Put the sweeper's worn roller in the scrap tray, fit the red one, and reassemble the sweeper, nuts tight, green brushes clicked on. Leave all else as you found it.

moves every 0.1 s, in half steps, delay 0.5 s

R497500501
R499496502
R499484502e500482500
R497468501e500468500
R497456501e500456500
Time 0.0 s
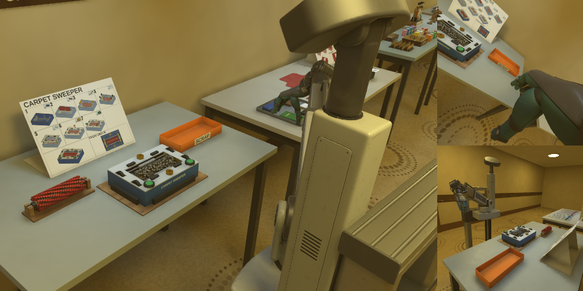C529 R576661610500600500430500571093t515490622i521603619m504605623r487605619l472601598e592620570

R499448502e499448502
R499440502e501442503
R497446501e499448502
R496452502e499452502
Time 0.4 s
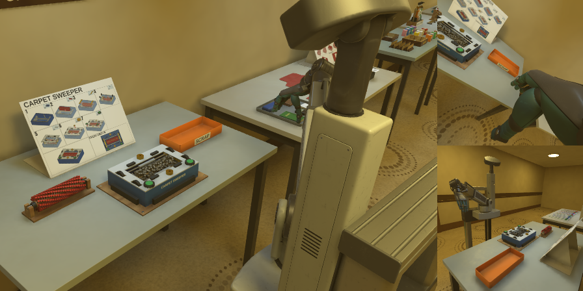C529 R576657610500600500430500571093t515490622i521603619m504605623r487605619l472601598e592616570

R496458502e499456502
R499458502e501460503
R499464502e500462500
R497478501e498476499
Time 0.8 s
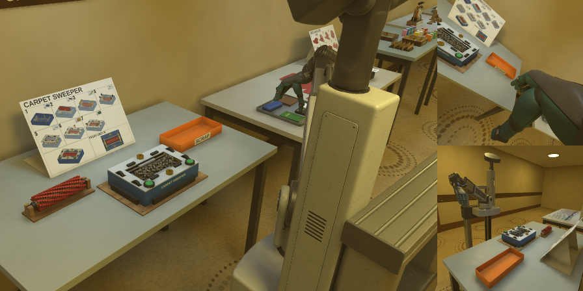C529 R576645610500600500430500571093t515490622i521603619m504605623r487605619l472602598e592604570

hold
hold
hold
hold
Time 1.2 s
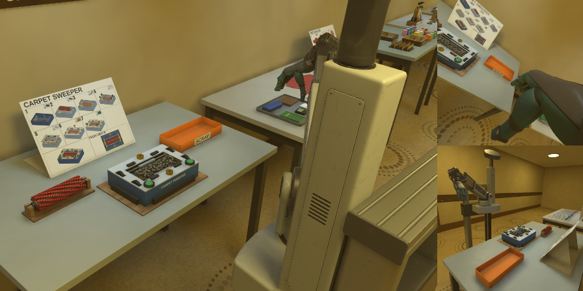C529 R576636610500600500430500571093t515490622i521603619m504605623r487605619l472602598e592595570

hold
B500498501
B502491503
B504479506
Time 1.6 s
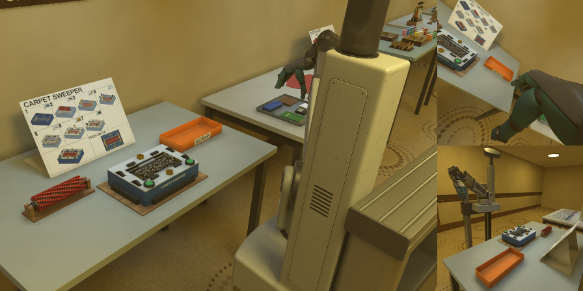C529 R576635610500600500430500571093t515490622i521603619m504605623r487605619l472602598e592594570

R502502508 B506466509
B508455512
B510447514
B511442516
B511438517
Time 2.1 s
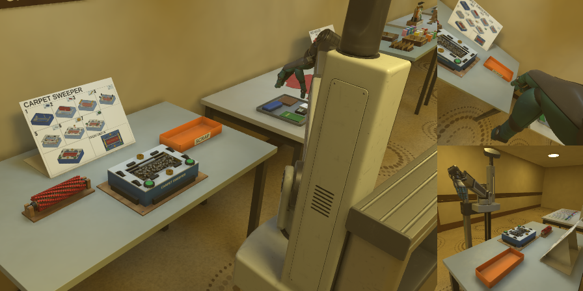C529 R576635612500600501429500571093t515490622i521603619m504605623r487605619l472602598e593594573

B511437517
B511439517
B510444516
B509452514
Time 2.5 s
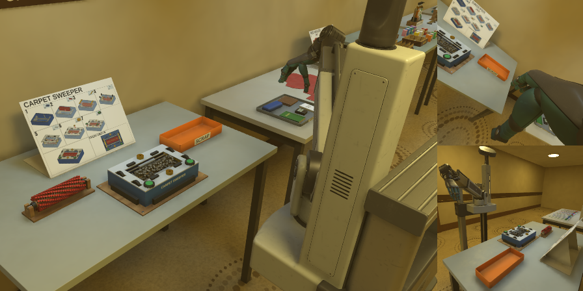C529 R583635631500600500427500568093t515490622i521603619m504605623r487605619l472602598e601594592

B507462511
B505472508
B503485504
hold
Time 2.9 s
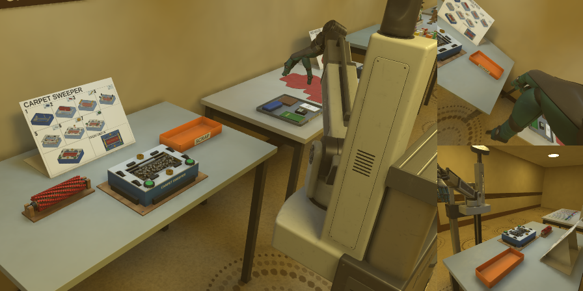C529 R589635654500600500423500564093t515490622i521603619m504605623r487605619l472602598e609594615

hold
hold
hold
hold
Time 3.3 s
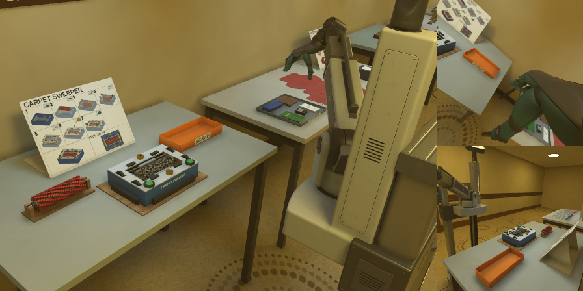C529 R591635664500600500422500562093t515490622i521603619m504605623r487605619l472602598e612594626

hold
hold
hold
Ri499500500m500494501r500499500
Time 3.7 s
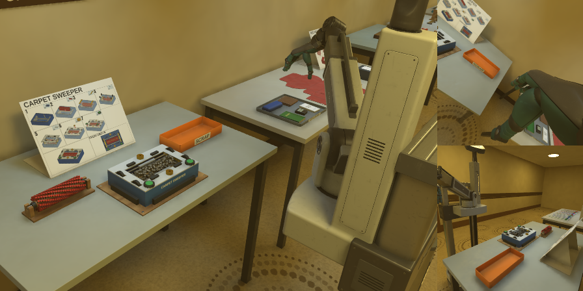C529 R591635663500600500422500562093t515490622i521603619m504605623r487605619l472602598e612594626

Ri497500500m500474499r500482503l500494503
Ri495500500m501447484r501452496l501474507
Rm502443468r502438475l507445495
Ri497500500m502461467r503449462l509442475
Rr503473464l507461467
Rm501495491r501492484l504485478
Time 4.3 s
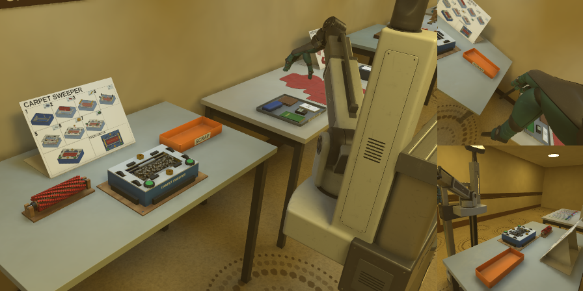C529 R591635664500600500422500562093t515490622i520603619m504596624r487601621l472600599e612594626

Rr501498495l503496490
R493502499500502500500t500502500i500499501r500499495l502499495
R476516487497510500500t500505500i500496501
R453532472494520498500t500508500i500493502
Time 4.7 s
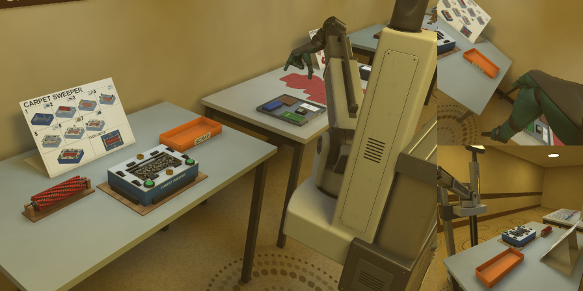C529 R591635664500600500422500562065t515490622i515603619m506537589r491532584l480534578e612594626

R426546457490530496500t500510500i500491503
R411558447488536495500t500510499i500493502
R405562441488540492500t500511493i500493499l500500501
R405562441488542490500t500511487i500491492
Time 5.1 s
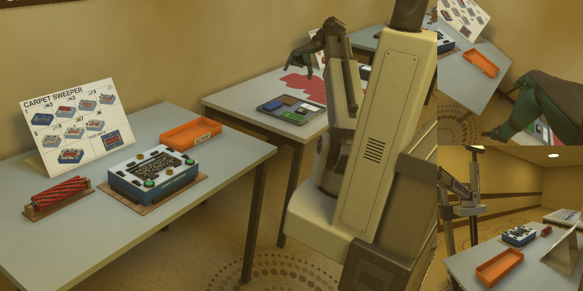C529 R589636662500600499424500565062t515492622i515602619m506537587r491531579l482533571e610595624

R404562443488540490500t500509487i500490487
R404562443489540488500i501490486
R404564443492540485500t501506496i500496493
R404564443495540485500i501497496
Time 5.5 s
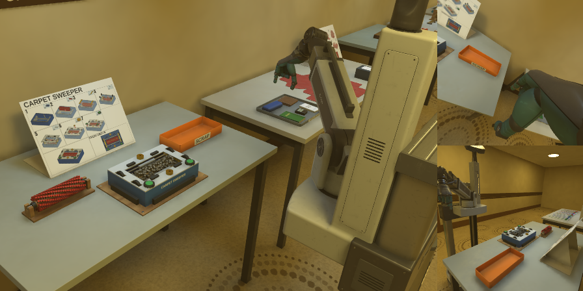C529 R572648651503600491443509582043t515506620i515592622m506537587r491531579l482533570e592604612

R404562443501540487500t501508499i501493499m500499498r500500498l501500499
R404562440505540488500t500501499i500500498m500500499r500500499l501500500
R406562440511540491500t500503499i500498499
R406562437514540493500t500498500i500502499l500500501
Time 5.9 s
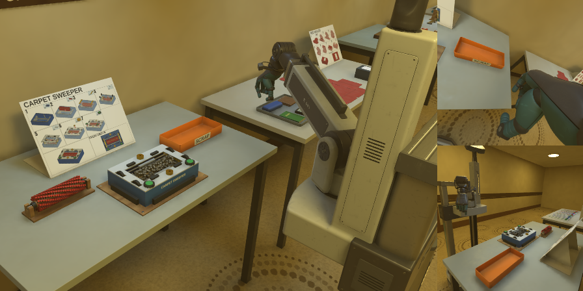C529 R552662638509598482471520594028t516515607i516579607m506537587r491531579l482532570e568614600

R408562438515540498500t500498500
R408562441516540500500
R408562441515540505500
R406564440515540507500
